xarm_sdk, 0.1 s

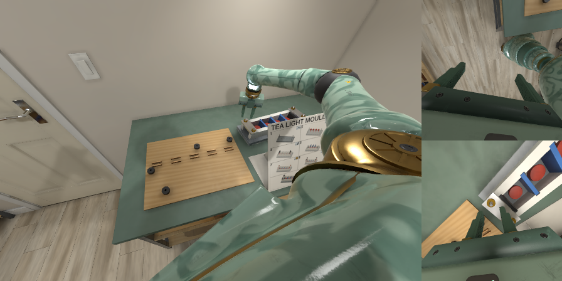R 458 -561 992, 1 -1 -100, -77 -64 0, 35. L 345 290 1196, 0 0 -100, -70 -72 0, 110. Base. Head -37 49. Camera 101 -47 1465, 53 -40 -75, -60 -80 0
right.set_servo_cartesian([457.9, -560.6, 992.3, -179.8, -0.6, -50.1])
right.set_gripper_position(269)
left.set_servo_cartesian([344.6, 290.1, 1196.5, 179.8, -0.1, -44.3])
left.set_gripper_position(850)
base.move(0.0, 0.0, 0.0)
head.move(-37.1, 48.6)

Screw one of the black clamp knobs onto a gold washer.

right.set_servo_cartesian([438.7, -537.1, 1007.8, -179.8, 0.0, -29.1])
right.set_gripper_position(385)
left.set_servo_cartesian([344.3, 290.2, 1196.5, 179.8, -0.1, -44.4])
base.move(0.1, 0.2, 0.0)
